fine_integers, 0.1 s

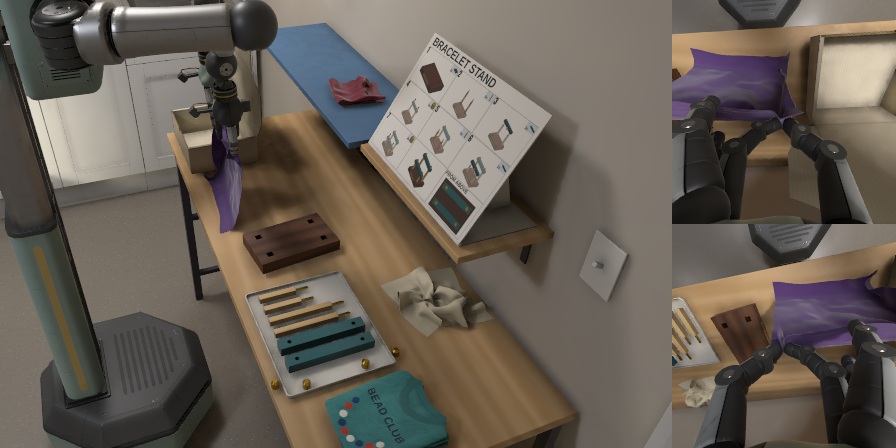R 406 -96 256, 5 -1 -100, 10 100 -1, 0, tips 0 -11 144, 23 77 145, 0 7 146, -23 77 145. L 428 131 257, 9 0 -100, 13 99 1, 0, tips 0 7 146, 23 -78 145, 0 -10 147, -23 -80 145. Base. Camera 81 -1495 1113, 33 72 -61, 92 -39 3
40647,-9566,25630,1526,30892,-178,39,0,-1066,14443,2303,7740,14518,0,744,14571,-2303,7733,14493,42799,13123,25706,1946,30474,68,0,0,726,14608,2303,-7754,14495,0,-1022,14750,-2303,-7980,14468,0,0,0

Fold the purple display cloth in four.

40587,-9622,26284,1532,30896,-223,0,0,406,13751,2303,7726,14522,0,-1460,13376,-2303,7741,14486,42802,13255,26339,1919,30543,21,0,0,-641,13934,2303,-7809,14512,0,971,13870,-2303,-7943,14486,-2,9,3
